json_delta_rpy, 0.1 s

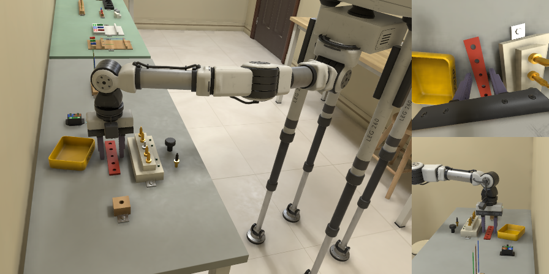R 895 -197 15, -1 0 -100, -92 38 1, 39. Camera 1245 510 590, -59 -60 -54, -76 64 11

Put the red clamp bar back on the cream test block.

{"arm": {"grip": 0.00}}
